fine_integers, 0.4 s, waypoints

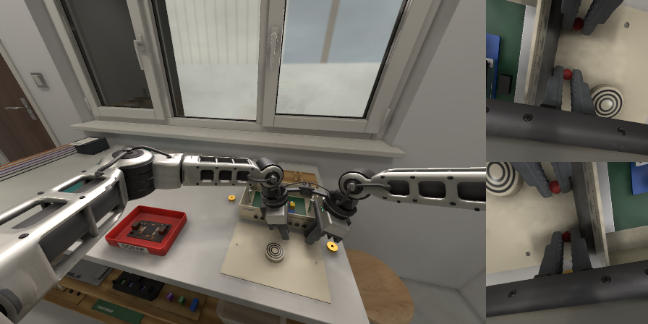R 468 -90 21, 0 31 -95, 100 1 0, 12. L 468 -23 20, 0 -31 -95, -100 0 0, 12. Base. Camera 129 22 428, 85 21 -48, 24 -97 0
46837,-9028,2073,-20481,-20598,-3249,1178,46758,-2280,1993,20497,-20492,3265,1178,0,0,0

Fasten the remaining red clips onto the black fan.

47575,-8718,9628,-20484,-20596,-3255,0,46952,-2212,7632,20500,-20488,3279,0,1,0,2
